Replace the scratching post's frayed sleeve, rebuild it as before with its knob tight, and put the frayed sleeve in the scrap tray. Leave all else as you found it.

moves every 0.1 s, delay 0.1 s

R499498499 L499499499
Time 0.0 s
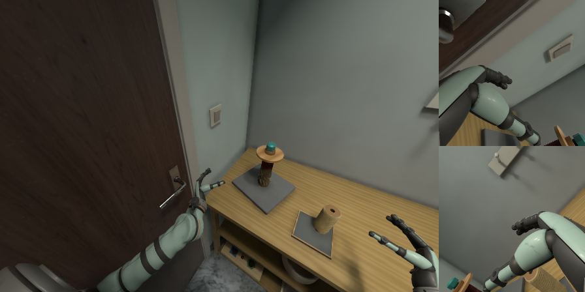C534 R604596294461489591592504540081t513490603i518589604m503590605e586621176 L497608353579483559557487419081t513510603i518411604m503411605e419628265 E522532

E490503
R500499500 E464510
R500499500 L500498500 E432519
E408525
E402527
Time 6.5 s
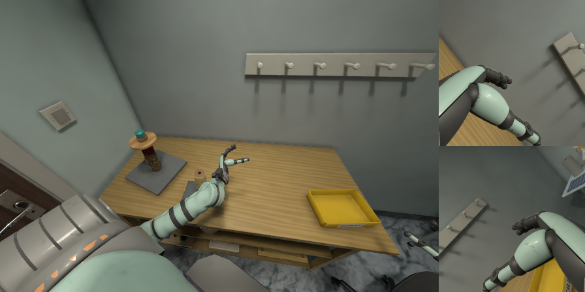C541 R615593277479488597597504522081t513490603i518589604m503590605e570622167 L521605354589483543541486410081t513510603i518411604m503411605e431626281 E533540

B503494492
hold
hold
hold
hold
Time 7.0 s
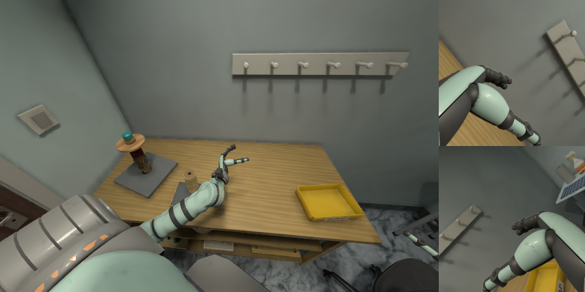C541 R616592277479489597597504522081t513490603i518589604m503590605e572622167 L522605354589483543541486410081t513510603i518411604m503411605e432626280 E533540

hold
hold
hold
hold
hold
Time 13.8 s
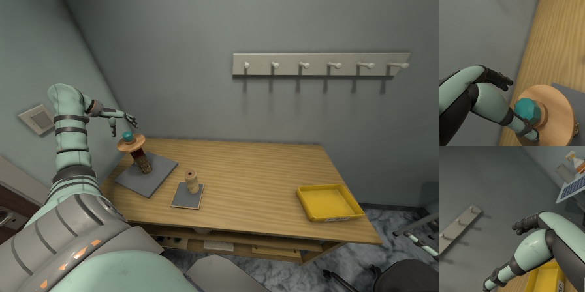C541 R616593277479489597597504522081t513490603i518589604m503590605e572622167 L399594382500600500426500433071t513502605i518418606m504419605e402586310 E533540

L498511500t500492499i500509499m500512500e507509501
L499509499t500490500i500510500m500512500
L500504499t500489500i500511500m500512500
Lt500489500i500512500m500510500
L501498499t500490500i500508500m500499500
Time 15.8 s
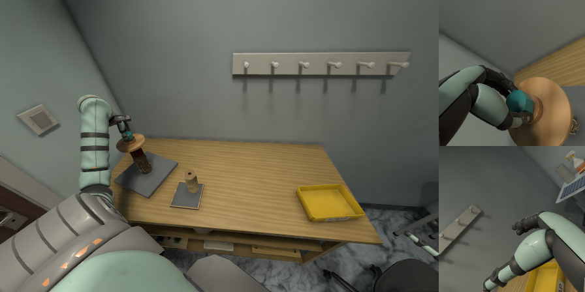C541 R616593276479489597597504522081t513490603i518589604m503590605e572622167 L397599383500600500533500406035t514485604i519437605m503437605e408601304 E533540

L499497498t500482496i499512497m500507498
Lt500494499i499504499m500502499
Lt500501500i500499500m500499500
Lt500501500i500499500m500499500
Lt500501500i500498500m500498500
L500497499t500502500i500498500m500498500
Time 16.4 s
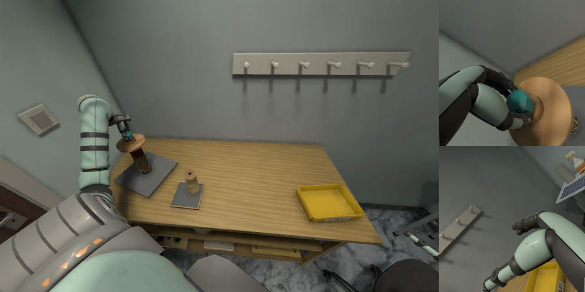C541 R616593276479489597597504522081t513490603i518589604m503590605e572622167 L397599383500600500533500406039t514487604i519434605m503435605e408601304 E533540

L499500504t500506500i500495500m500495500
L499502510500501500500t499510500i500490500m500490500
L505501516500504500500t499509500i499492500
L511500520500508500500t499505500
L508499523501509500500
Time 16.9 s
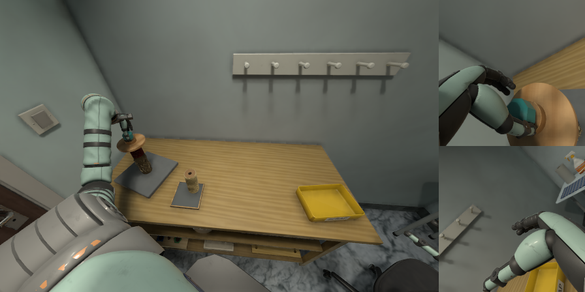C541 R616593277479489597597504522081t513490603i518589604m503590605e572622168 L398600388500600499529499404063t513501604i518425605m503426605e409599307 E533540

L500499522501509500500t499496500m500499500
L491499517500509500500t496493500
L483499510500509500500t493492500
L480499499501510500500t490493500
L481500488501510500500t488498500
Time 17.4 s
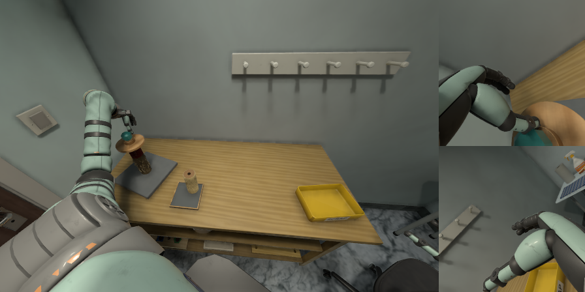C541 R616593276479489597597504522081t513490603i518589604m503590605e571622167 L396599396500600499513499401056t521494604i518425605m503425605e408593312 E533540

L488500480501510500500t486505500
L498501476500510500500t490512500
L511500478500510500500t497514500
L521497484501510501500t501511499
L524497495500509500500t505507500
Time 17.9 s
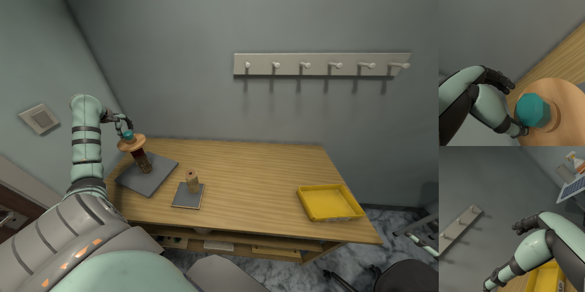C541 R616592276479489597597504522081t513490603i518589604m503590605e573622167 L396600388500600500495500400059t504497604i518425605m503425605e406595307 E533540

L523498505500509500500t507503500
L518499514500509500500t508499501
L511499519500509499500t507495501
L501499520500509499500t502491501e508489518
L491500518500509500500t497491501
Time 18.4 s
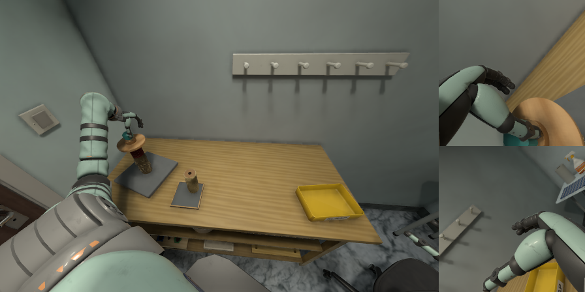C541 R616593277479488597597504522081t513490603i518589604m503590605e571622168 L404599394500600500476500403066t521504604i518425605m503425605e408594312 E533540

L483500510500509500500t493491501
L479500499500510500500t488494500
L480500487501510500500t486500500
L485501479501510501500t487508499
L497501475500510501500t492517500
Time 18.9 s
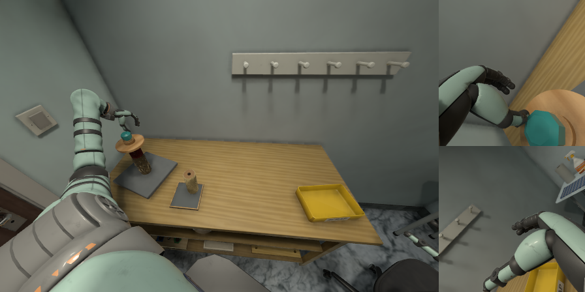C541 R616593276479489597597504522081t513490603i518589604m503590605e571622166 L397599393500600500462500408043t511480604i518425605m503425605e406589312 E533540

L509501475500509500500t500520500
L519499483500509499500t506515500
L525498493500509499500t509509500
L524498504500509500500t509503500e507502507
L519498513500509500500t508498501e510497514
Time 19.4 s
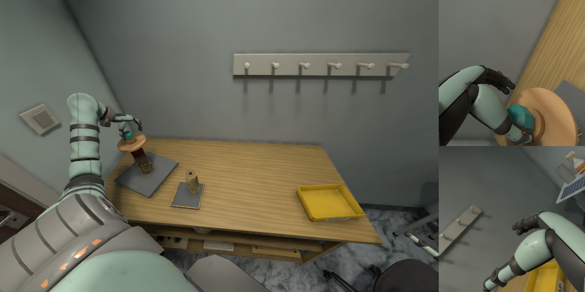C541 R616593277479488597597504522081t513490603i518589604m503590605e572622168 L406599387499600500444500417070t511507603i518425605m503425605e406593310 E533540

L509498518500509500500t504494501
L500498519500509500500t499492501
L490499515500509500500t494491501
L481500508500509500500t492494501
L478500497500510500500t488500500
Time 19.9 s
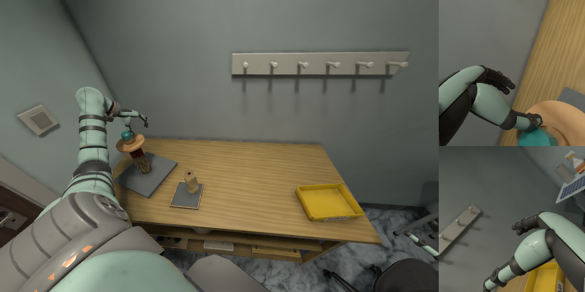C541 R616593277479489597597505522081t513490603i518589604m503590605e570622167 L405598394499600500432499427052t525489604i518425605m503425605e407585317 E533540

L478501487500510500500t488507500
L484502479501510500500t486515499
L493502473500510500500t492522500
L505502473500509500500t501526500
L517499479500508499500t511520500
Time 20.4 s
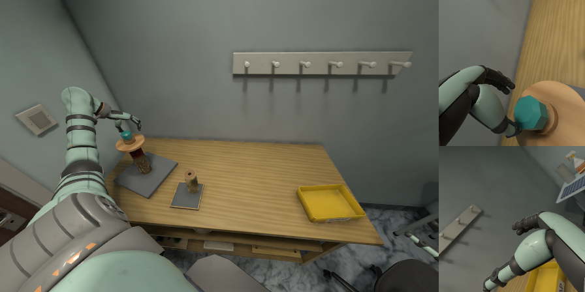C541 R616592276479489597597504522081t513490603i518589604m503590605e573622166 L402599384499600500419499441062t499499602i518425605m503425605e404586311 E533540

L524497491500508499500t512509500e504507499
L524498501500508500500t510502501
L515499505500505500500t508497501
Lt504493501
Lt501492501
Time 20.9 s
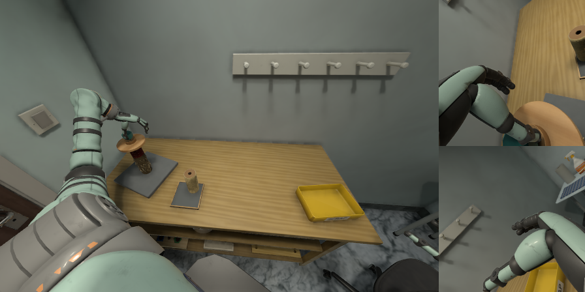C541 R616593277479489597597504522081t513490603i518589604m503590605e571622167 L409599384499600500414499449069t517506603i518425605m503425605e404588313 E533540

Lt498492501
L500498500t496492501
L502499508500501500500t495493500
L503499518t494493500
L496499521t491495500
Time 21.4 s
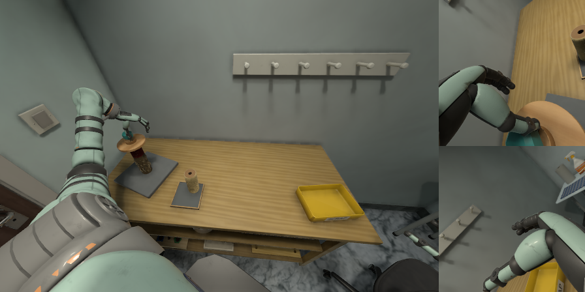C541 R616593277479488597597504522081t513490603i518589604m503590605e572622168 L410599388500600500414500450057t521495604i518425605m503425605e407586317 E533540

L487500519t489498500
L480501509t488503500
L476500498t491507499
L479499487t495510499
L487498480t500511500
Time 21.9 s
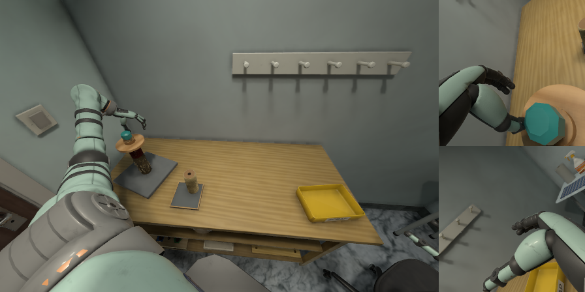C541 R616593276479489597597504522081t513490603i518589604m503590605e571622166 L403599391499600500413499450052t506489603i518425605m503425605e408579319 E533540

L498497478t504509500
L509497479t508506501e494517484
L517498486t510502501
L522498495t511497501
L522498506t508494501
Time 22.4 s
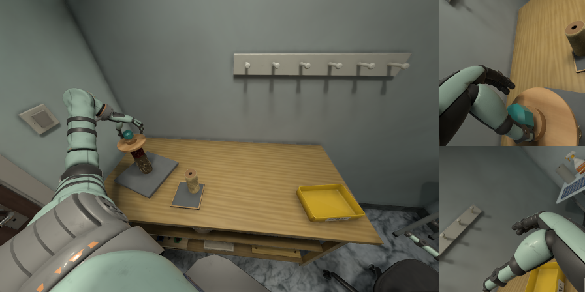C541 R616592276479489597597504522081t513490603i518589604m503590605e573622168 L405599383499600501413499450067t511504604i518425605m503425605e404586313 E533540

L518499514t502492500
L510499512t498493500
L503499505t495493500
Lt493496500
Lt492497500
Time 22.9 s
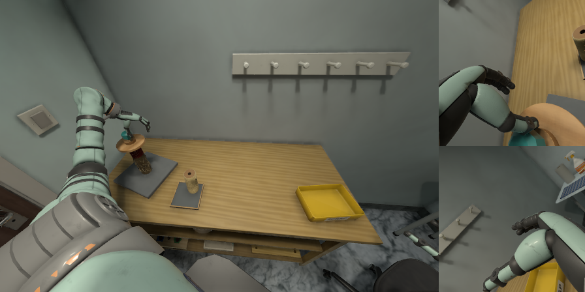C541 R616593277479489597597504522081t513490603i518589604m503590605e571622167 L411598386499600500414499450057t519495604i518425605m503425605e406587315 E533540

Lt491499500
Lt490500500
Lt491502500
Lt491503500
Lt492505500
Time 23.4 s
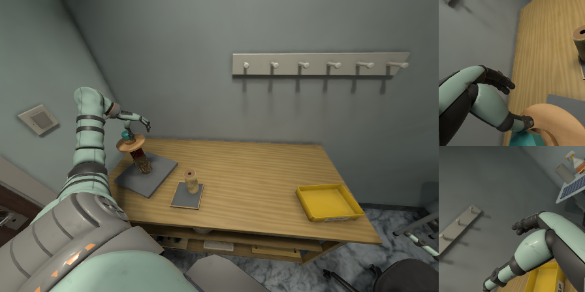C541 R616593277479489597597504522081t513490603i518589604m503590605e571622168 L411598386499600500414499450054t514491604i518425605m503425605e406587315 E533540

hold
Lt492507499
Lt492508499
L497500504
L496499511t492509498
L493499514t492510498
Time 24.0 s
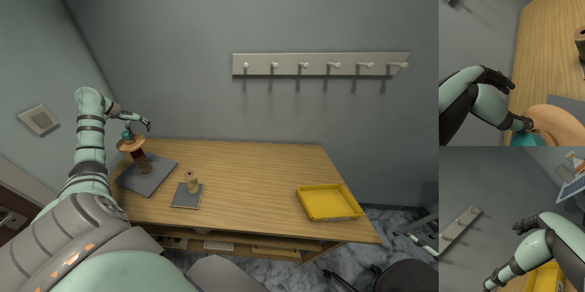C541 R616593277479488597597504522081t513490603i518589604m503590605e571622168 L411598387499600500414500450055t513492605i518425605m503425605e407585317 E533540

L488499513t494510498
L481500513t497510498
L475499514t501509498
L474498503t504502500
L476497486t506496501e492497495
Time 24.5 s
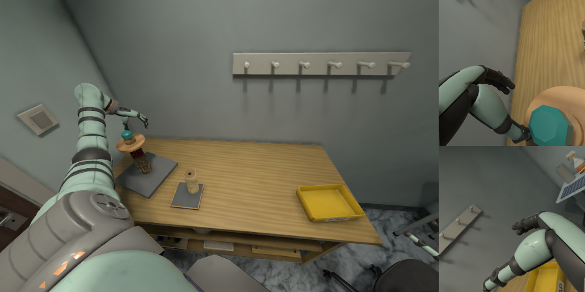C541 R616593276479489597597504522081t513490603i518589604m503590605e572622167 L404599394500600500413500450065t506502603i518425605m503425605e410577322 E533540

L484496473t505495502
L496496466t504496501
L501496472
L502497486
hold
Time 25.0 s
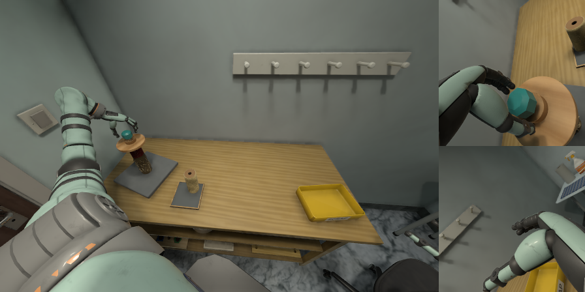C541 R616592276479489597597504522081t513490603i518589604m503590605e572622167 L397597383499600501413499450060t513498604i518425605m503425605e403583313 E533540

hold
hold
hold
L501498498500482500500t500497500i500504500m500503500
L501498498500464500500t500491500i500509500m500509500e503527484
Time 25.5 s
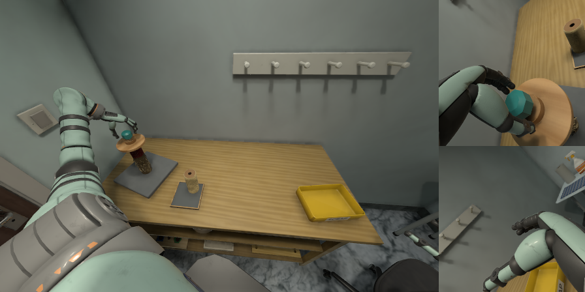C541 R616592276479489597597504522081t513490603i518589604m503590605e572622167 L398597382499600500415499447060t513497604i518425605m503425605e402585311 E533540

L500497498500458500500t500488500i500512500m500512500
L501497499500461500500t500488500i500512500m500512500
L501498500501476500500t500489500i500510500m500511500
L501499501t500501500i500501500m501500500
Lt500495499i500503499m500500499
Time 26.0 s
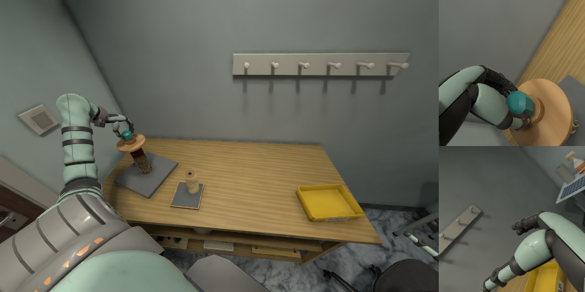C541 R616593277479489597597504522081t513490603i518589604m503590605e572622167 L398597383499600500461500408037t513487605i518437606m503437606e403594305 E533540

Lt501487497i499506498m500502498
Lt501484497i499509498m500504499
L500498499500503500500m500504499e502500503
L501498499500519500500t500484497i500512498m500507499e500492509
L501499499500537500500
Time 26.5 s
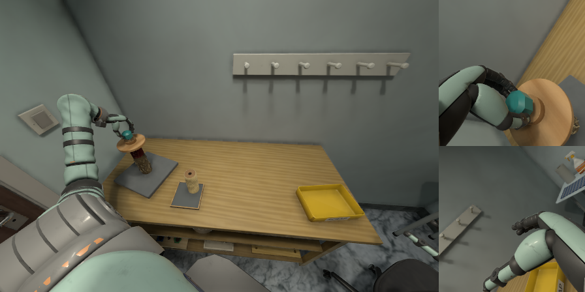C541 R616593277479489597597504522081t513490603i518589604m503590605e572622167 L398598383500600500459500409036t513485604i518437605m503437605e404594306 E533540

L501498499500545500500
L500498499500542500500e499469520
L500498499500526500500
L501498499500506500500
L501498500500484500500
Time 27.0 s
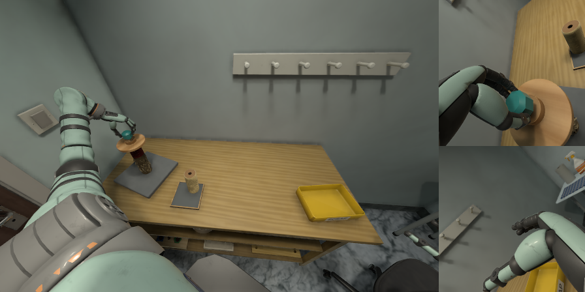C541 R616593276479489597597504522081t513490603i518589604m503590605e572622167 L398598382500600500411500455035t513486604i518438605m503438605e402582314 E533540

L500498500500466500500e501526484
L500498499500459500500
L500498500500458500500e504526483
L500498500500458500500
L500499500500458500500e505517488
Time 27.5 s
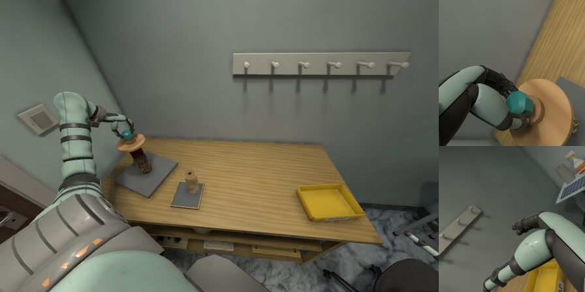C541 R616592277479489597597504522081t513490603i518589604m503590605e572622167 L398597383500600500450499414035t512486604i519438605m503438605e403592307 E533540

L500499499500458501500
L500498499500458501500e506509497
L500498500500455500500
L500497500500451500500
L500496499500450500500e522504520
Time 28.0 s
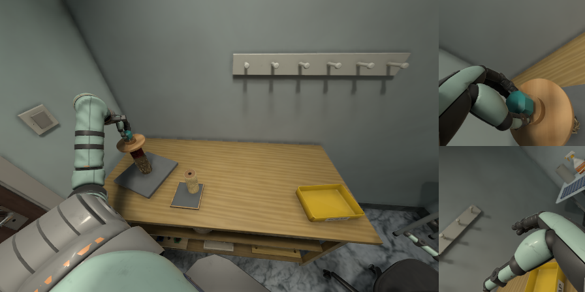C541 R616593277479489597597504522081t513490603i518589604m503590605e572622167 L398598383500600499538499408035t513486604i519438605m503438605e407599305 E533540

L500496499501453500500
L500497499500471500500t502483497i498510498
L501497499500490501500
hold
L500498498500500500500
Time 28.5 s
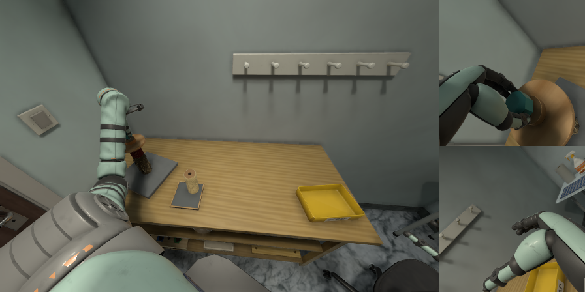C541 R616593276479489597597504522081t513490603i518589604m503590605e571622167 L397597383499600500581500441035t513486604i517438605m503438605e416600312 E533540

hold
hold
hold
hold
L500493499500502500500
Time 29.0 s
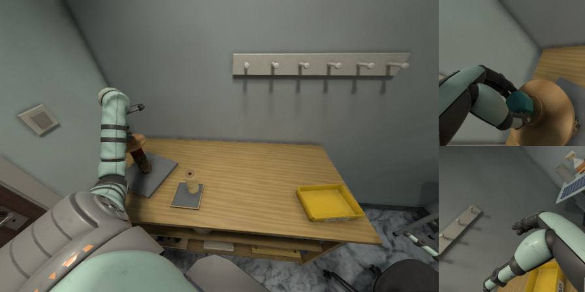C541 R616593277479489597597504522081t513490603i518589604m503590605e572622167 L398597383500600499581500441035t513486604i517438605m503438605e416600313 E533540

L500487499500505500500
L501482499500508500500
L502480499500511500500
L508483501500510500500t500483497m501506498
L516490503500508500500
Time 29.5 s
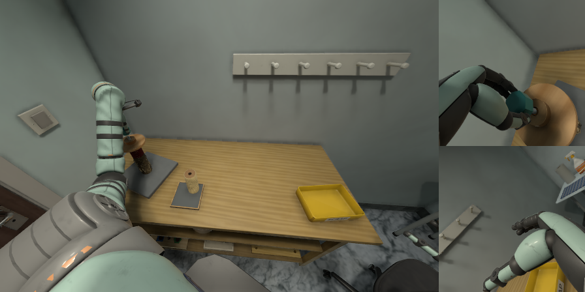C541 R616593277479489597597504522081t513490603i518589604m503590605e572622167 L398590383500600499572500431035t513486604i517438605m503438605e416597315 E533540

L526502506500508500500e505504502
L534512509500510500500
L540518511500511500500
L544521512501511500500
L546524512501512499500
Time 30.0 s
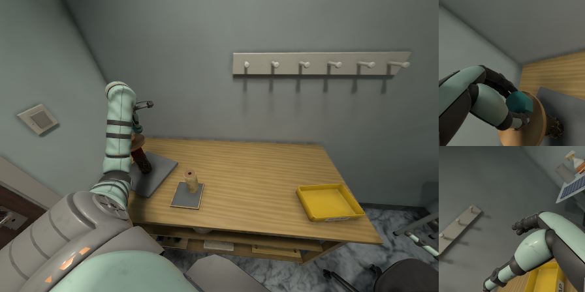C541 R616592276479489597597504522081t513490603i518589604m503590605e572622167 L415595388499600499559500419035t513486604i517438605m503438605e420601315 E533540

L545525511500513499500
L543529510500514500500
L540532510500515500500
L536537509500515499500
L532541508501514499500
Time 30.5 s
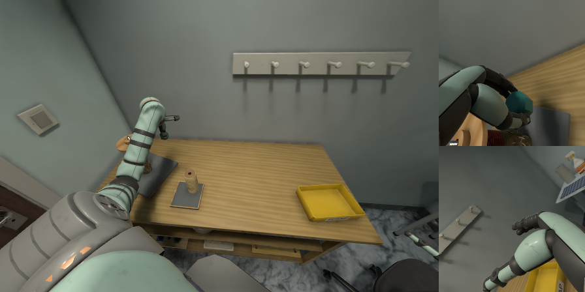C541 R616593276479489597597504522081t513490603i518589604m503590605e572622167 L439611394498600499536500407035t513486604i517438605m503438605e423605313 E533540

L527544507501513500500
L522546505501512500500
L516549503500512499500
L512551502500512499500
L507551501501512500500e497504492
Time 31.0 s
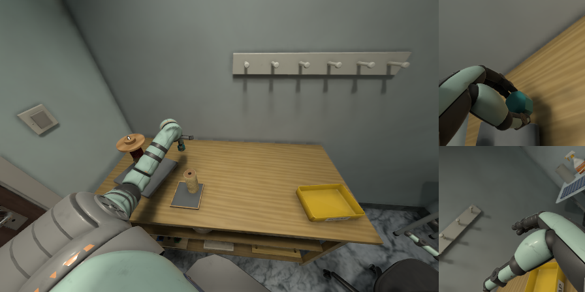C541 R616593276479489597597504522081t513490603i518589604m503590605e572622167 L451638397498600499513499401035t513486604i517438605m503438605e424609309 E533540

L503549500501510500500e497503493
L500539499501506499500
L499527499
L499513499
hold
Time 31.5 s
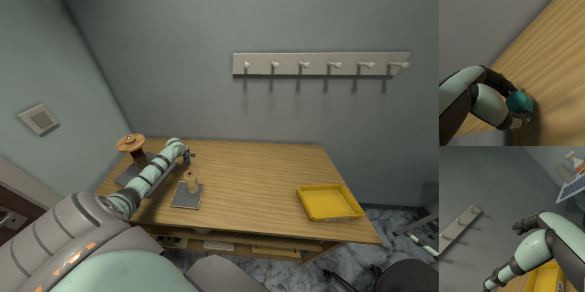C541 R616593276479489597597504522081t513490603i518589604m503590605e572622167 L453658398499600500501500400035t513486604i517438605m503438605e424611307 E533540

hold
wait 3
L499498499
hold
hold
hold
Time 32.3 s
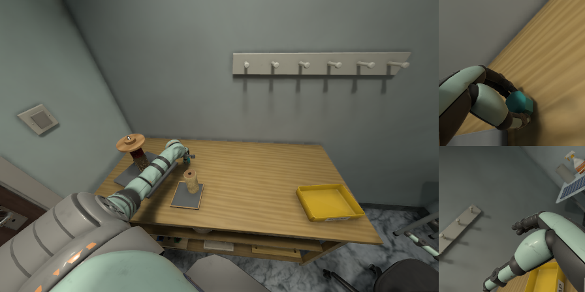C541 R616593276479489597597504522081t513490603i518589604m503590605e572622167 L453659398499600500501500400035t513486604i517438605m503438605e424611306 E533540

L500502499500500499500
L500505499500500498500
L500506499500500498500
L499506499500500498500
L499503499
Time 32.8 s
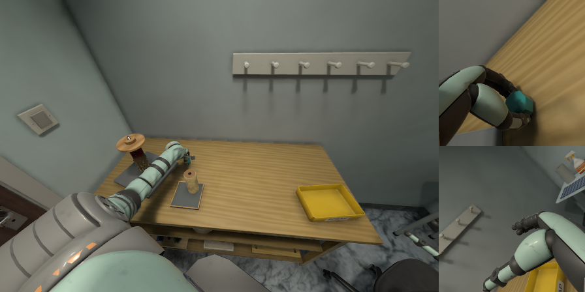C541 R616593276479489597597504522081t513490603i518589604m503590605e572622167 L453662398501600500501500400035t513486604i517438605m503438605e425611306 E533540

hold
hold
L500499499t500487498i500508499m501504499
Lt500496500i500503500m500502500
Lt500501500i500499500m500499500
L500500499t500501500m500499500
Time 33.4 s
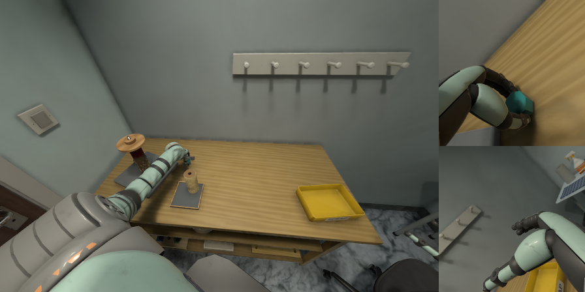C541 R616593277479489597597504522081t513490603i518589604m503590605e572622167 L453663398502600500501500400037t512487605i518437606m503437606e425612306 E533540

Lt500501500i500498500m500498500
Lt500502500i500497500m500497500
Lt500505500i500494500m500494500
L500496500t500510500i500489500m500489500
L500488499t500514500i500485500m500486500
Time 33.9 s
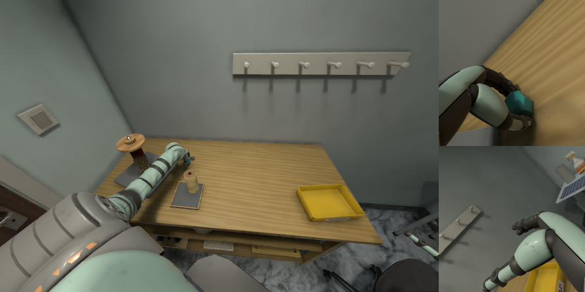C541 R616593276479489597597504522081t513490603i518589604m503590605e572622167 L453663398502600500501500400050t512493605i518430606m503430606e425611306 E533540

L500478499t501515500i500484500m500484500
L500466499501496498500
L499456499502491496500
L498450498502488496500t500501500
L496447497502487496500
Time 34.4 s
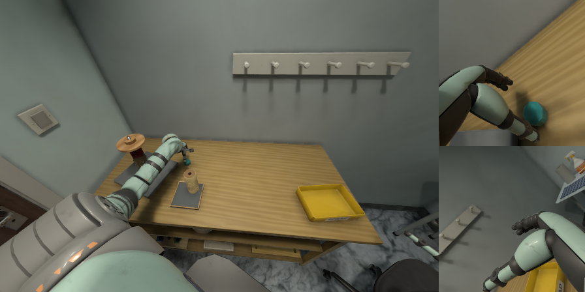C541 R616593276479489597597504522081t513490603i518589604m503590605e572622167 L452647398505600502510502400080t513507604i518414605m503414606e423611306 E533540

L491447496503486495500m501500500
L487447495503485495500
L482449494503485496500
L477453492503486496500
L474458491503485495500
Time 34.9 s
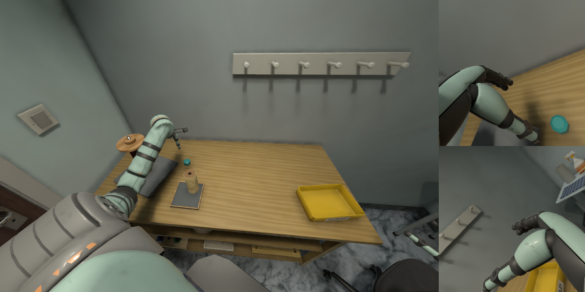C541 R616593276479489597597504522081t513490603i518589604m503590605e572622167 L444617396513598511539505408080t513507604i518414605m504414606e422609308 E533540

L472462490503484495500
L468465489503484495500
L463466488503484495500e494495501
L458469486503484495500e492494500
L456471485503484495500e492495499
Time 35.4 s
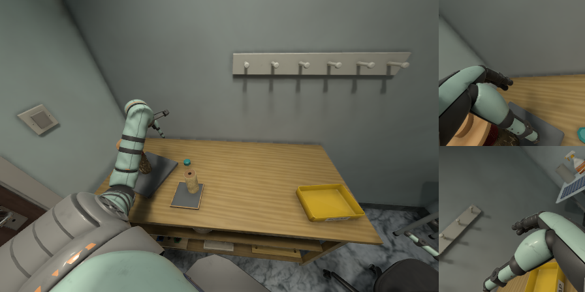C541 R616593277479489597597504522081t513490603i518589604m503590605e572622167 L425599390519596522565505424080t513507604i518414605m504414606e419607308 E533540

L455474485503485495500
L455476486503486496500
L461480487502487497500
L470484489502488497500
L479491493502490497500
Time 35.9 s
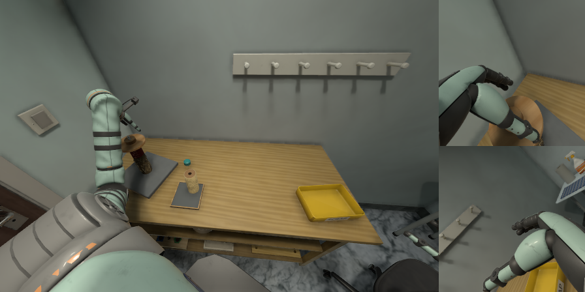C541 R616593277479489597597504522081t513490603i518589604m503590605e572622167 L405588385520593531581502441080t513507604i518414605m504414606e417604308 E533540

L485498495501492498500
L488511495501492498500
L489524495502492498500
L493526497502495499500
L498522498
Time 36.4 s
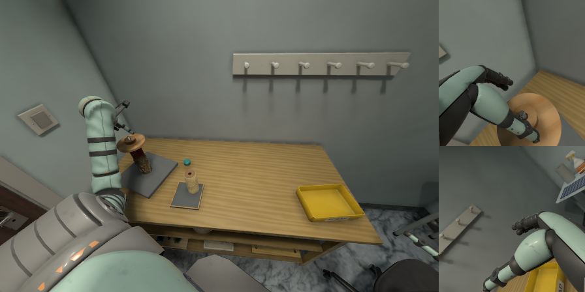C541 R616593277479489597597504522081t513490603i518589604m503590605e572622167 L397594383519591537589500454080t513507604i518414605m504414606e415607305 E533540

L500512499
hold
hold
L501498499
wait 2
L501498499
hold
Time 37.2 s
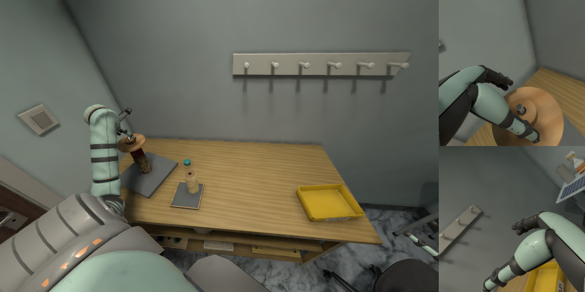C541 R616593277479489597597504522081t513490603i518589604m503590605e572622167 L397599382519591537589500455080t513507604i518414605m504414606e415610300 E533540

hold
L501498499
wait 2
L500505499t500494500i500504500m500505500e497501495
L501512499t500488500i500509500m500510500e497503491
L501514499500500499500t500488500i500509500m500511500e499505491
L500512498t500490500m500511500e499505492
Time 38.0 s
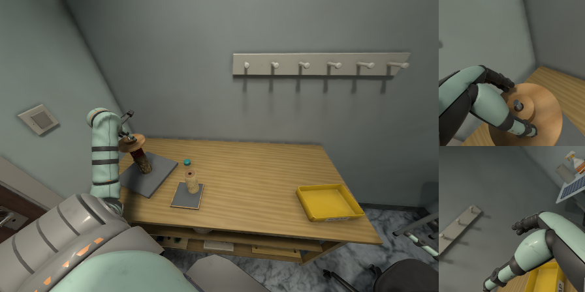C541 R616593277479489597597504522081t513490603i518589604m503590605e572622167 L397604382519591537589500455061t513497605i518424606m504423606e414611298 E533540

L500507499t500489500i500507499m500512500
Lt500488500i500509500m500512500
L501500499i500510500m499511500
Lt500503500i500510500m499502500
Lt500494499i500501499m500502499
